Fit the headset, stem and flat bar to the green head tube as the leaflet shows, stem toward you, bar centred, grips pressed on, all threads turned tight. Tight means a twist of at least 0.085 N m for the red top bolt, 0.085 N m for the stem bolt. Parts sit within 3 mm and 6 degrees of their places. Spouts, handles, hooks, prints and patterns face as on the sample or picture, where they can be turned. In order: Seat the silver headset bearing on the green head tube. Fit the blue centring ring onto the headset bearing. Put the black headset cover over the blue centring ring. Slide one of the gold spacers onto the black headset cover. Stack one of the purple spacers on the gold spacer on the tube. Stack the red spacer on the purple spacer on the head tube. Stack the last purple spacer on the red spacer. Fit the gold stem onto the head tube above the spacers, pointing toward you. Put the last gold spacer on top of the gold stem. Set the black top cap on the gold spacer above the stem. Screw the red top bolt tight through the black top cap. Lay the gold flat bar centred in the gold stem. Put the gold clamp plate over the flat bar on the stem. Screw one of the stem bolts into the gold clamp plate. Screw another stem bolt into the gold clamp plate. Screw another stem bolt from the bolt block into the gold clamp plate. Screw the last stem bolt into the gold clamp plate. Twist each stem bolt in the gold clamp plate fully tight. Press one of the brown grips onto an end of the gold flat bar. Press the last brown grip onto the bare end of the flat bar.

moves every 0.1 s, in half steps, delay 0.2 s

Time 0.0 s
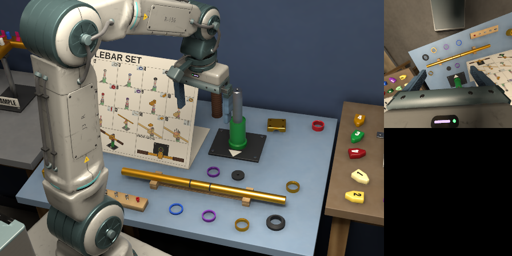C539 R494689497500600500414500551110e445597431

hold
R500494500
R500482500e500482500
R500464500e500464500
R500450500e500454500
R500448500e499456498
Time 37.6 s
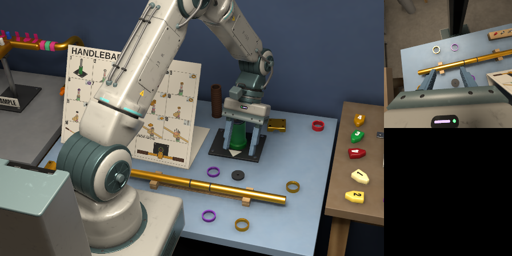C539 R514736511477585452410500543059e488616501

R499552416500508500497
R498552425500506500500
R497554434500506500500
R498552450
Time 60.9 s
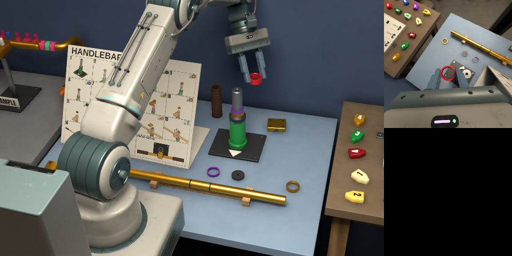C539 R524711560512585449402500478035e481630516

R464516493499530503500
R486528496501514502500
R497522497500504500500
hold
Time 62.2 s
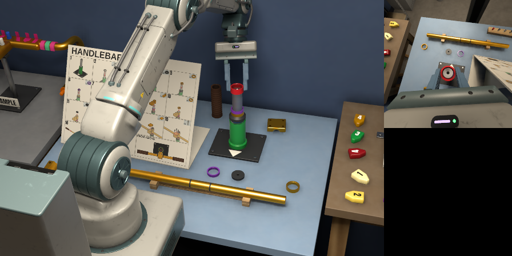C539 R515719558499585447400500503035e481633518

R500548500
R500532500
R500522500
R500510500
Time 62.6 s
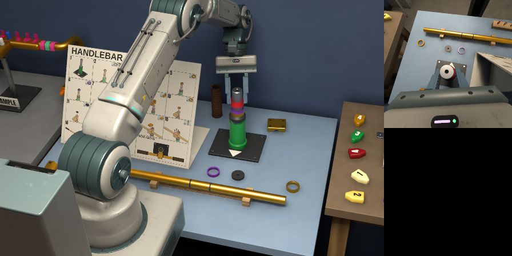C539 R515731558499585447400500503034e482639520

hold
hold
R500504500500500500520
hold
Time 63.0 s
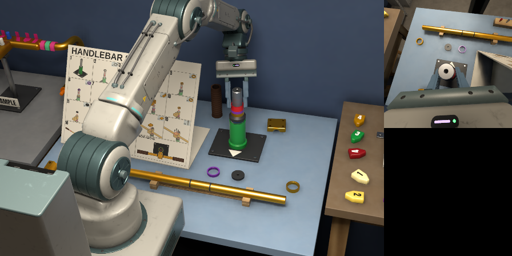C539 R515733558499585447400500503034e482640520

hold
hold
R499498498
hold
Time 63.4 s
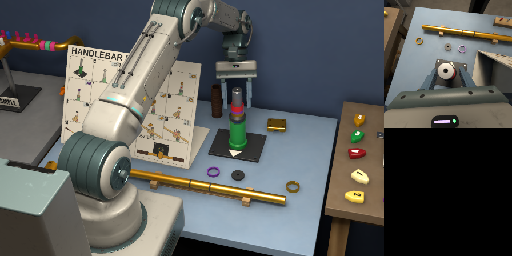C539 R515734558499585447400500503054e482640521

hold
hold
R500480500
R500458500
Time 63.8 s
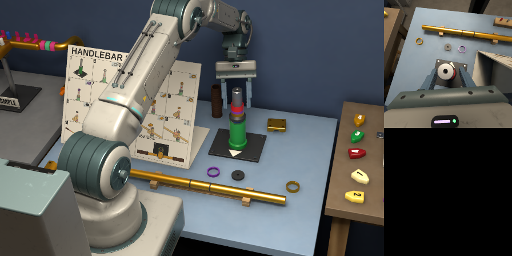C539 R515734558499585447400500503054e482640520

R500430500
R499418496500504500500
R497426486500518500500
R495448472500536500500
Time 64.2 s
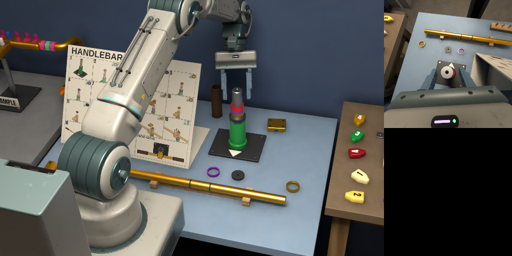C539 R515724558499585447400500503054e481636519

R493474460500554500500
R490490453499566503500
R491502448499570503500
R492508450500572500500
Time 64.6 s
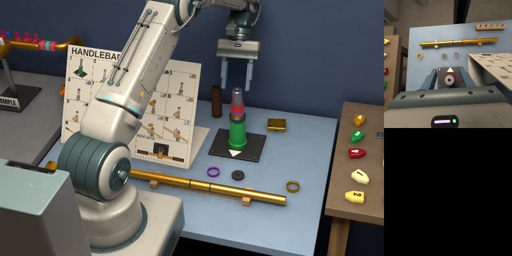C539 R514714552484585450405500531054e482627514

R489514453500572500500
R489516455500572500500
R486522458500570500500
R481528462502570499500
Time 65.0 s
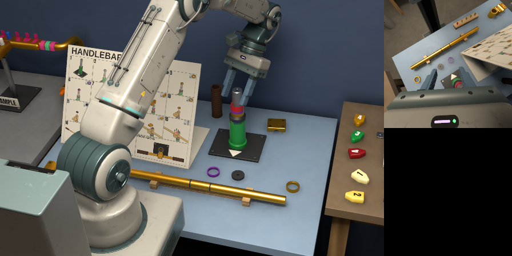C539 R512717541459585467438500579054e488619504

R474538467502570499500
R467548471501570502500
R455566479501568502500
R449580487500564500500
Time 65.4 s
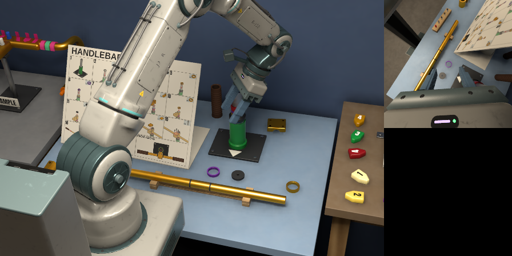C539 R506724534448585491484500599054e490613497

R453590493500550500500
R465594497500536500500
R478590499502522499500
R487582498502514499500
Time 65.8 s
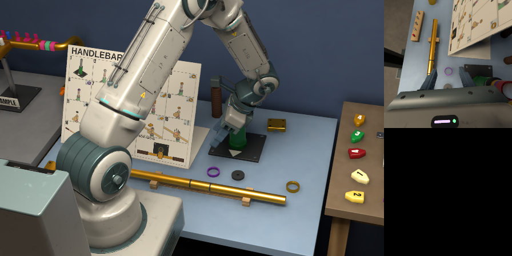C539 R497742532448585511521500598054e493616497

R493570498500508500500
R497558499
R498534501
hold
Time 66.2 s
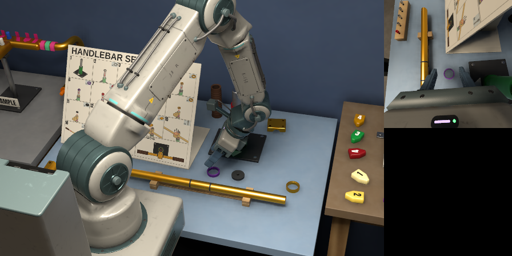C539 R495756531449585515528500596054e499624499

R500500500
hold
R500502500
R500514500
R502528499
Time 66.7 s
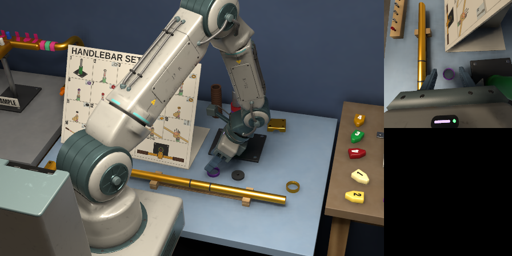C539 R495759532449585515528500596054e500627500

R502536499
R500536500
R500528500
R500520500
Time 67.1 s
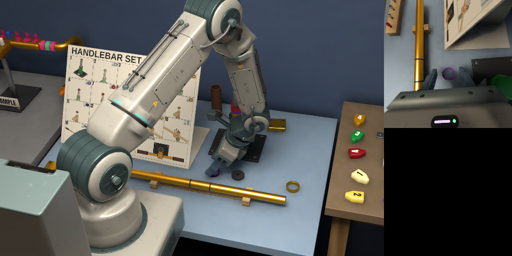C539 R495764532449585515528500596054e502631502

R500510500
hold
hold
R500502500
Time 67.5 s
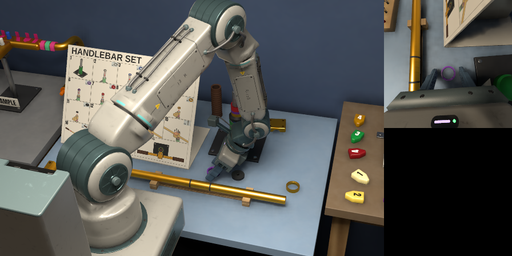C539 R495768532449585515528500596054e504635502

R500500500499500498460
R500498500499500498460
R498498501500500500460
hold
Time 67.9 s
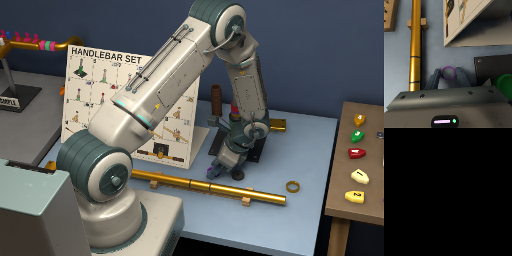C539 R496768532449585515528500596034e504634502

R500500500
hold
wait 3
R500472500
R500442500
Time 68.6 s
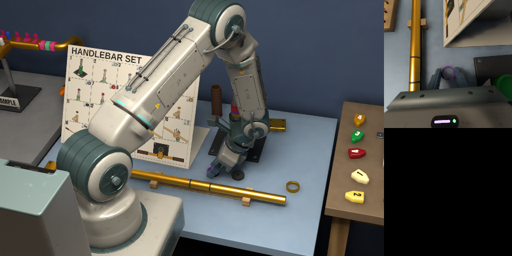C539 R495768532449585515528500596034e504635502

R501408504
R504390505500498500500
R508378510
R509376514500496500500
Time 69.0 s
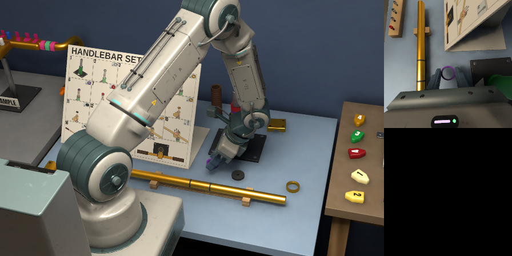C539 R496757532449585515529500596034e500626500

R514376523500494500500
R520380533499490503500
R531390549499486503500
R542404564500482500500
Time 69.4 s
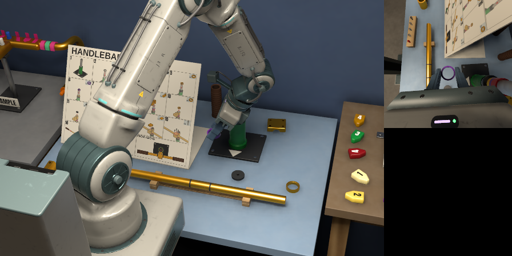C539 R498728536449585514525499597034e487607492

R551426578500480500500
R556452585500478500500
R551484576500480500500
R539508559500484500500
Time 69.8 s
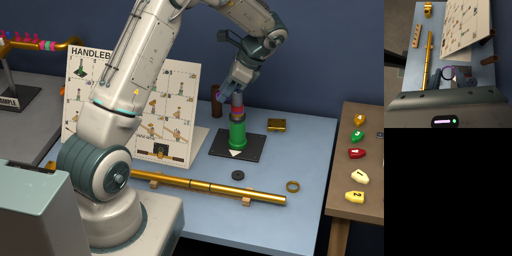C539 R507710549448585506512500599034e487611496

R522528533
R509534514
R501524504
hold
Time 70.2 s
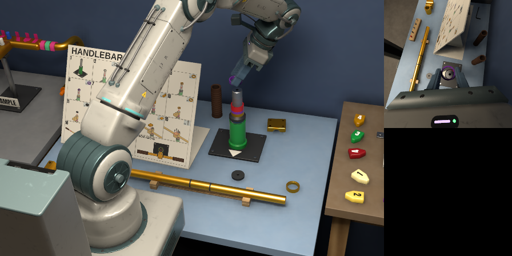C539 R514711559447585501503501600034e491619502

hold
R500500500500498500500
hold
hold
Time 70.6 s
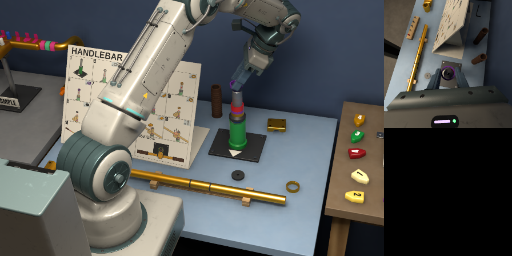C539 R514714560447585502503500600034e492621503

R501510502
R503520501
R503526501
R503528501
